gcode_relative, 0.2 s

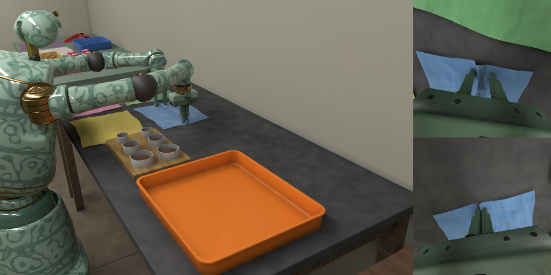R 678 -141 14, 0 1 -100, -100 2 0, 3. L 679 110 13, 0 0 -100, 100 -3 0, 32. Base. Camera 33 -1483 606, 44 80 -41, 87 -50 -4

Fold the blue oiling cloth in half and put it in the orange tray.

T1 G91 G1 X0.0 Y0.0 Z0.0 A0.0 B0.0 C0.0 S5.2
T2 G91 G1 X-0.7 Y0.5 Z0.0 A0.0 B0.0 C0.0 S29.0
